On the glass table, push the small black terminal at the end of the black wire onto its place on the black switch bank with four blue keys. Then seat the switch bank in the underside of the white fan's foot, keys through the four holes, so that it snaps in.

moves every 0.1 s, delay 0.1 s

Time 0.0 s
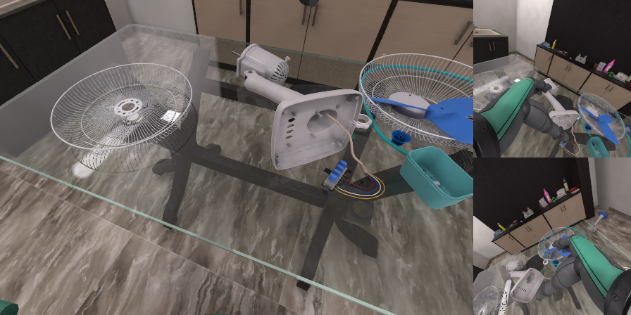C551 R615505279442549566579511561096t515488623i521606624m504606625r487607622l472604602e620558199 L510514319574559533538504407096t515512623i521394624m504394625r487393622l472396602e410524302

hold
Rm500498500
Ri498500500m500481499r500489501l500498501
Ri496500500m500456485r500458494l502476507
Ri495500500m502446462r502437467l506446496
Rm502461457r503452448l507440467
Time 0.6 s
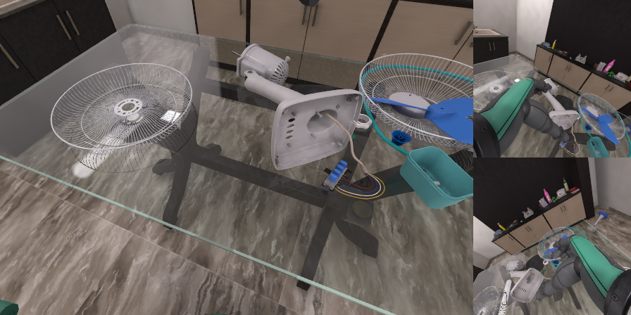C551 R615505279442549566579511561085t515488623i518605624m504570616r487574619l473587608e620558199 L510514319574559533537504407096t515512623i521394624m504394625r487393622l472396602e410524302

Ri498500500m502484471l504464455
Rl501491467
Rm500499494l500501488
Rm500500495r500500495l501500495
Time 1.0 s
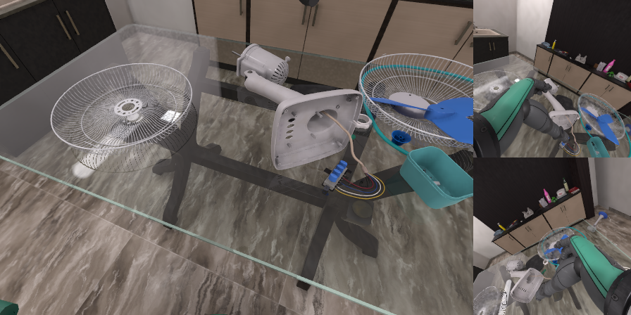C551 R615505279442549566579511561072t515488623i515605624m506543578r490540571l478538564e620558199 L510514319574559533537504407096t515512623i521394624m504394625r487393622l472396602e410524302

Rl501501496
Rr500500498l501500498 Li501500500r500511501l500502501
Rr500500499l500501499 Li502500500m501500500r500542494l502524507
Lm502500500r502563467l506554496
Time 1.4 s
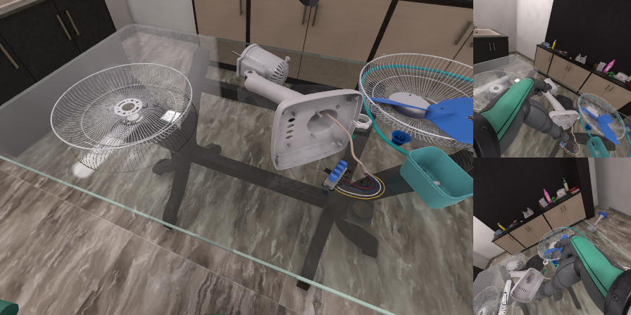C551 R615505279442549566579511561072t515488623i515606624m506543574r490540567l479539560e620558199 L510514319574559533537504407096t515512623i522395624m504394625r487402622l472398604e410524302

Lr503549448l507560467
Li501500500l504536455
Ll501509467
Ll500499488
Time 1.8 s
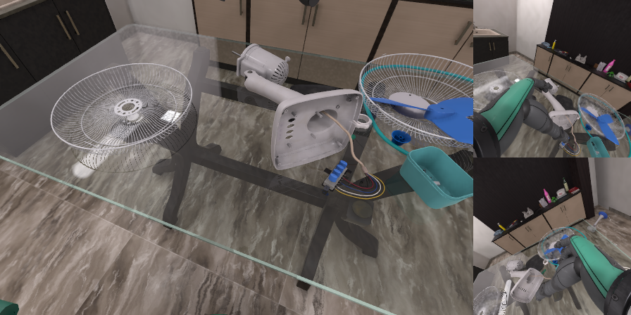C551 R615505279442549566579511561072t515488623i515606624m506543574r490540566l479539560e620558199 L510514319574559533538504407096t515512623i523395624m506394625r490461572l478463569e410524302

Lr500499495l501500495
R498505503500498498500t500506502i500495502 Ll501499496
R496514507499495496500t500511502i500489502 Lr500500498l501500498
R494524512499492493500t500511501i500489501 Lr500500499l500499499
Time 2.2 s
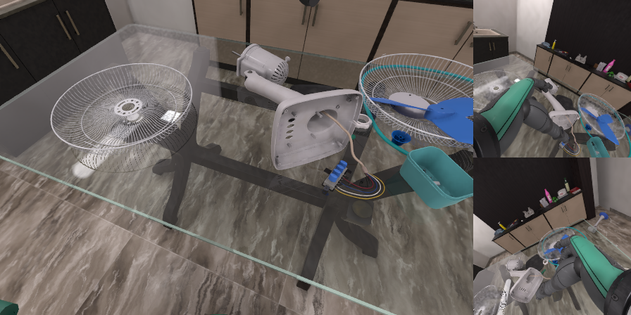C551 R614507280442550564577510562067t515491624i515602625m506543574r490540566l479539560e620559199 L510514319574559533537504407096t515512623i524395624m506394625r490460566l479461560e410524302

R492531517499490491500t500510499i500488496
R490536519499489489500t500508495i500490491
R489539520499488488500t500510490i500488484
R489540521498487488500t501512483i501489486
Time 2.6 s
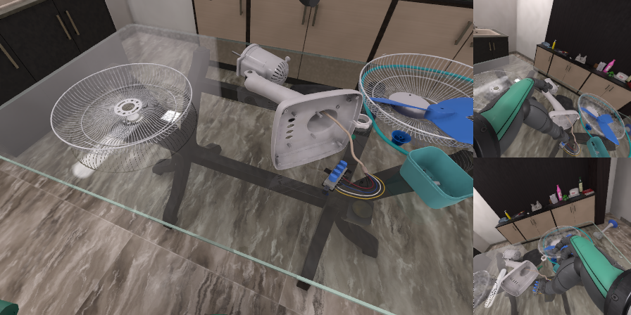C551 R610522287441560554568501574043t515506622i515584619m506543574r490540566l479539560e616565199 L510514319574559533537504407096t515512623i524395624m506394625r490460566l479461560e410524302

R488540521498487488500t500510487i501490492
R488540521499487488500t500511492i501490498
R488539521499487488500t500510498i501489500e497502495
R489540521498487488500t502511499i501495500
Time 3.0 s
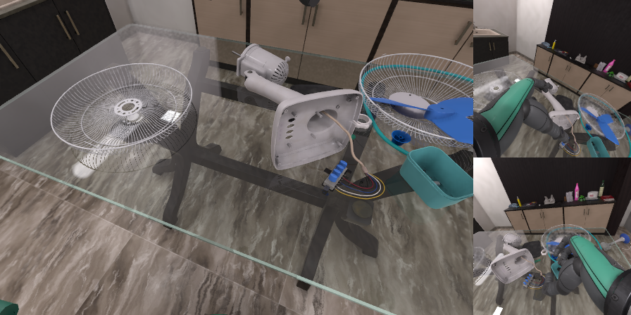C551 R605540295443572540550492586022t516520607i517570608m506543574r490540566l479539560e613570198 L510514319574559533537504407096t515512623i524395624m506394625r490460566l479461560e410524302

R488540521498487488500t501505500i500499500
R488540521499487488500t500501498i501494497m500500499r500501499l500500499
R488540521499488488500t499496500i500497500m500500501r500501500l500499500
R488540521499488488500t500501500m500500501
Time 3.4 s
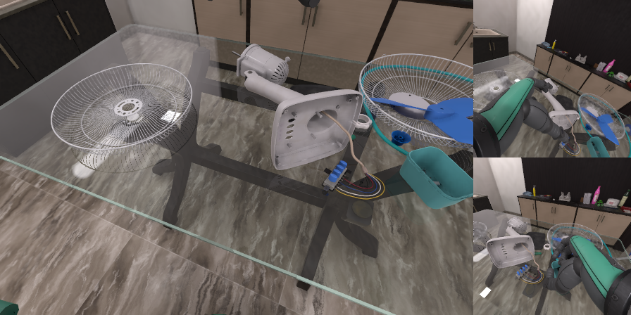C551 R600558304450582527530487595012t517527606i518564607m506543573r490540565l479539559e614569197 L510514319574559533537504407096t515512623i524395624m506394625r490460566l479461560e410524302

R488540521499487488500t501503501i500501501r500500501
R488540521499487488500t501504500i500499500
R488540521498487488500t501508497i502492496m500500498r500500498l500501498
R488539521498488488500t500501500i500501500m500501500r499500500l500501500
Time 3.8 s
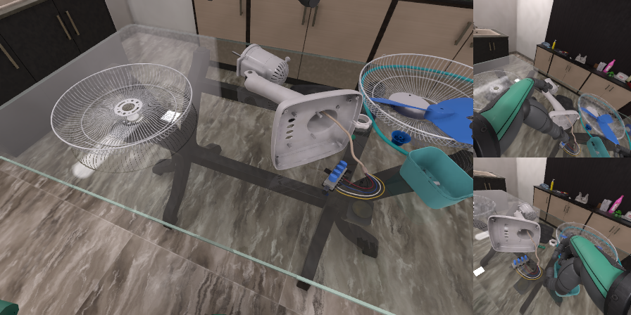C551 R595577313461591515507487599009t518529606i518563608m506543574r490540566l479538560e617565201 L510514319574559533538504407096t515512623i524395624m506394625r490460566l479461560e410524302

R488539521499488488500i499503501
R488540521500488488500m500500501r500500501
R488540522499487488500
R488540521499487488500
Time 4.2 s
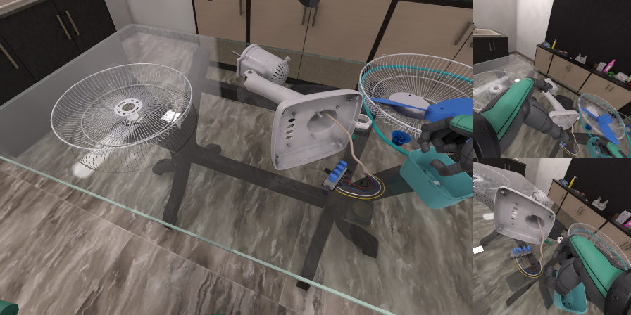C551 R590595322476597507486490598009t517530607i518564608m506544574r490541566l478539560e620562211 L510514319574559533538504407096t515512623i524395624m506394625r490460566l479461560e410524302

R487540521499488488500
R488538519499489489500
R489533516499489490500
R492526513500491492500
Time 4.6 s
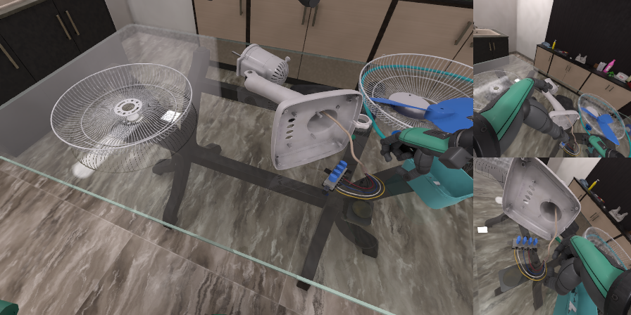C551 R585612330492600501466496594009t517530607i518564608m506543574r490541566l478539560e614571224 L510514319574559533538504407096t515512623i524395624m506394625r490460566l479461560e410524302

R494519510500494494500
R496512506500497496500
hold
hold
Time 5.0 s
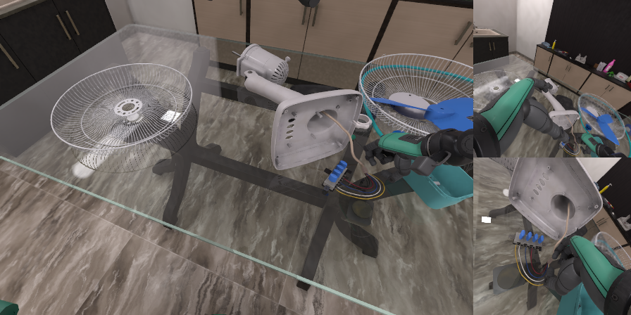C551 R583620334500600500458500591009t517530607i518564608m506543574r490541566l478539560e610575230 L510514319574559533537504407096t515512623i524395624m506394625r490460566l479461560e410524302

R500499499500500500500
hold
R500501500501499499500t500503500i500497500
R499505502503495496500t501505498i501495498m500500499r500500499l501500499
R497509502504491494500t500502500i500498500m500501500r500499500l501500500
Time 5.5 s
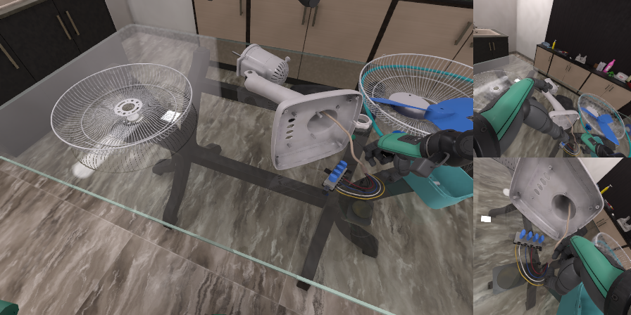C551 R583620334501600501456500590007t517531606i518563608m506543574r490541566l478539560e610575230 L510514319574559533537504407096t515512623i524395624m506394625r490460566l479461560e410524302

R496511503505490492500t500504498i501495498m500500499r500500499l500500499
R495511503505489491500t501510496i502491496m500500497r500500497l500500497
R495511502505489492500t500500499i500499500m500500501r500500501l500500501
R496512502506490493500t500495502i499505502r500500502l500500501
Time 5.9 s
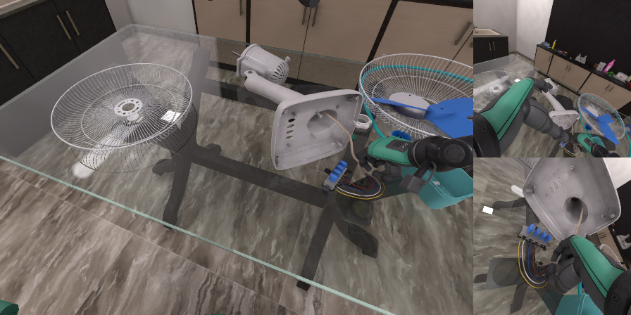C551 R582625336513599509443500582000t518539603i519555605m506543572r490540564l479539557e609576231 L510514319574559533537504407096t515512623i524395624m506394625r490460566l479461560e410524302

R497515502504493494500r500500502
R498514501502496496500i499503501l500500501
R500508500501498499500
hold
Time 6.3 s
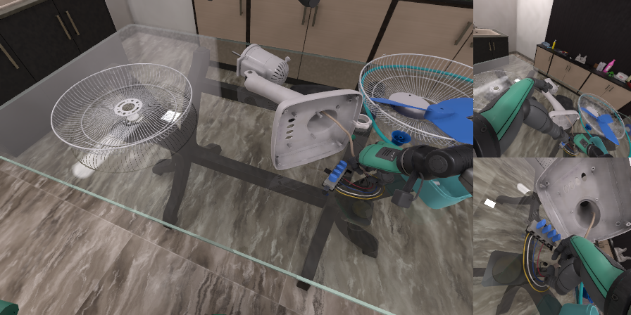C551 R581631336519597516435500576005t518532606i518561607m506544574r490540566l478539560e608577231 L510514319574559533537504407096t515512623i524395624m506394625r490460566l479461560e410524302

R500500500
hold
hold
R500502500500499500500
R499506499
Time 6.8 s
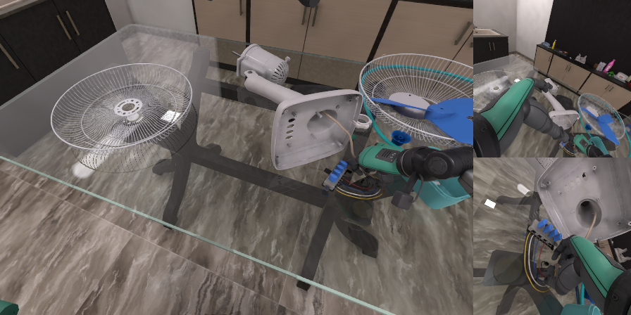C551 R581631336518597516435500576005t518532606i518561607m506544574r490540566l478539560e608577231 L510514319574559533537504407096t515512623i524395624m506394625r490460566l479461560e410524302

R499507499
R500507500
hold
R500501500
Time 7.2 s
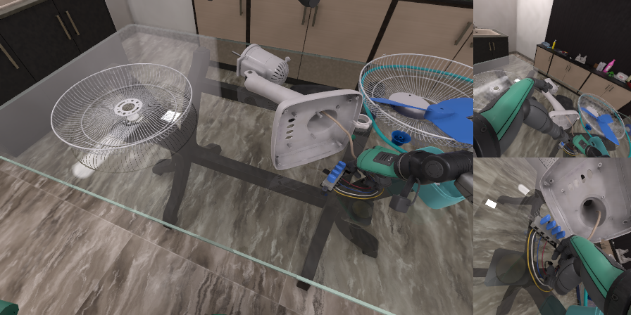C551 R581634336518597516434500575005t518532606i518561607m506544574r490540566l478539560e607578231 L510514319574559533537504407096t515512623i524395624m506394625r490460566l479461560e410524302

hold
hold
hold
R500500500
R500501499
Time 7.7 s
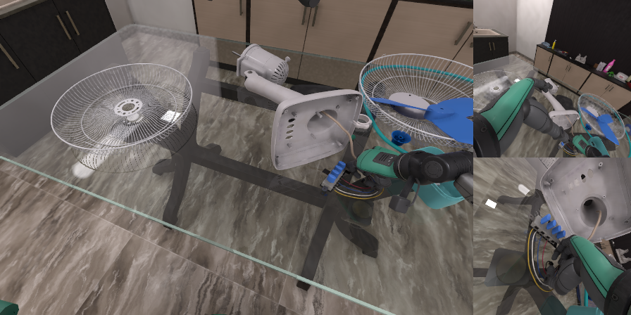C551 R581634336518597516434500575005t518532606i518561607m506544574r490540566l478539560e607578231 L510514319574559533537504407096t515512623i524395624m506394625r490460566l479461560e410524302

R500502499
hold
R500501500
hold
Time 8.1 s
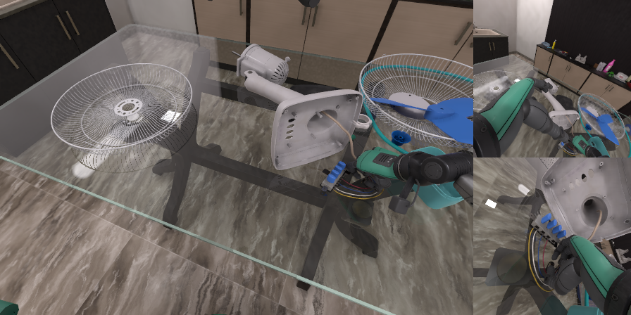C551 R581635336518597516434500575005t518532606i518561607m506544574r490540566l478539560e607578230 L510514319574559533537504407096t515512623i524395624m506394625r490460566l479461560e410524302

Rt499500501i500500501
hold
hold
hold
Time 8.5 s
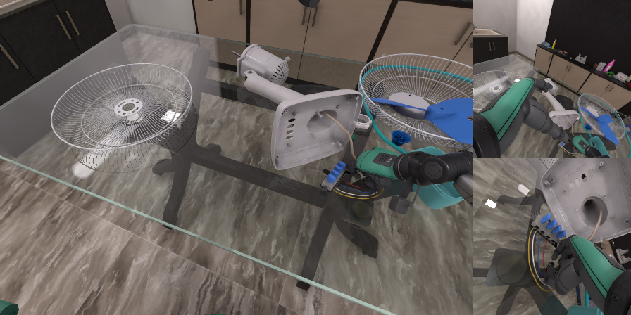C551 R581635336518597516434500575005t517532607i518561608m506544574r490540566l478539560e607578231 L510514319574559533537504407096t515512623i524395624m506394625r490460566l479461560e410524302

R500499500
hold
hold
hold
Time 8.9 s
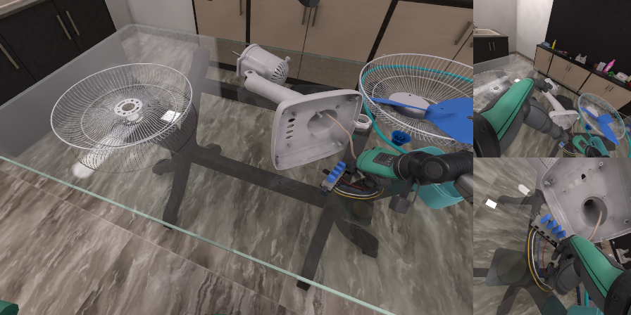C551 R581635336518597516434500575005t517532607i518561608m506544574r490540566l478539560e607578231 L510514319574559533537504407096t515512623i524395624m506394625r490460566l479461560e410524302

hold
R500498501
hold
R500498501
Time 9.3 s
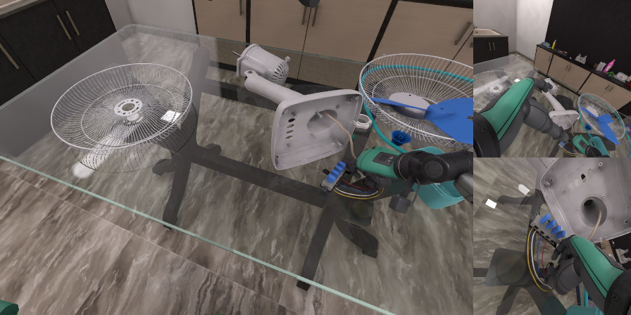C551 R581634336518597516434500575005t517532607i518561608m506544574r490540566l478539560e607578231 L510514319574559533537504407096t515512623i524395624m506394625r490460566l479461560e410524302

R500499500
hold
hold
hold
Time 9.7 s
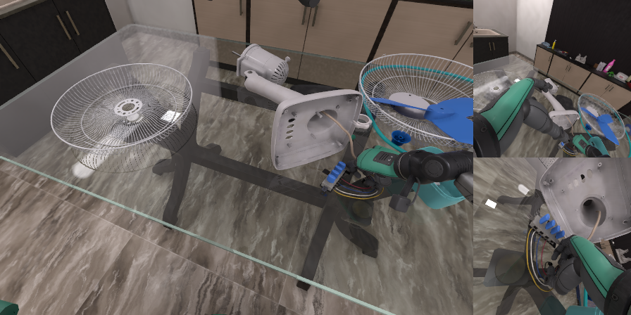C551 R581634336518597516434500575005t517532607i518561608m506544574r490540566l478539560e607578231 L510514319574559533537504407096t515512623i524395624m506394625r490460566l479461560e410524302

hold
hold
hold
hold
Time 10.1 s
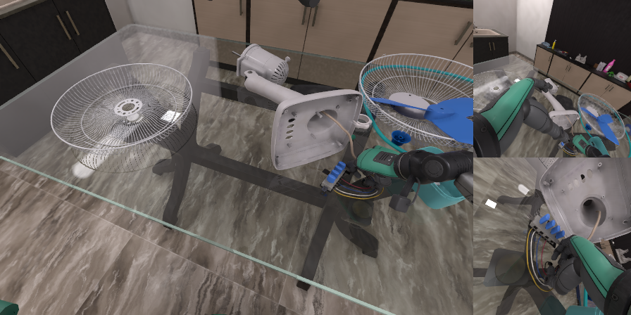C551 R581634336518597516434500575005t517532607i518561608m506544574r490540566l478539560e607578231 L510514319574559533537504407096t515512623i524395624m506394625r490460566l479461560e410524302

hold
Rt500505500i500495500
R501500499
Ri501494499
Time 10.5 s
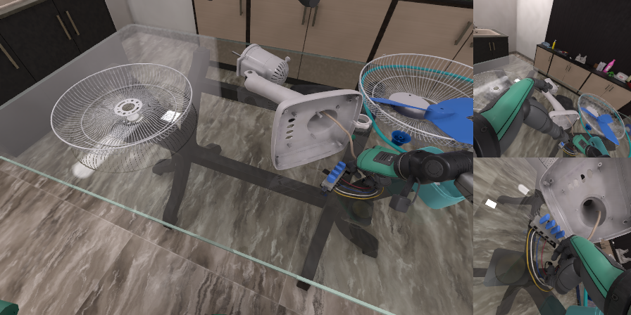C551 R581634336518597516434500575001t517535607i518559608m506544574r490540566l478539560e607578231 L510514319574559533537504407096t515512623i524395624m506394625r490460566l479461560e410524302

Ri501494499
hold
Rt501497499i500499500
Rt501502498i501497498m500500499r500500499l501500499
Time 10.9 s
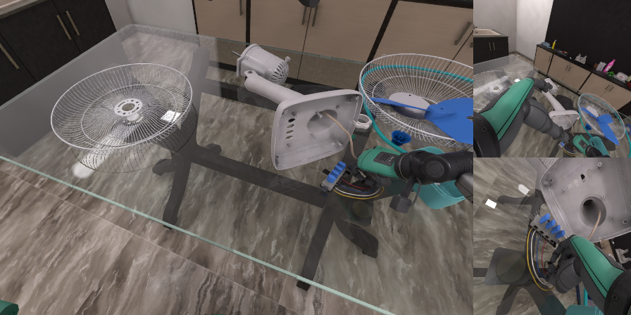C551 R581634336518597516434500575000t517536607i519554608m506544574r490540566l478539560e607578231 L510514319574559533537504407096t515512623i524395624m506394625r490460566l479461560e410524302

Rt501505497i501495497m500500497r500500497l501500497
R500500500t501507497i501494497
Rt500504498i500496498m500500497r500500497l500500497
R500498500t500505498i500495498m500500497r500500497 L501502500500501501500t500495501i500508501m500505500
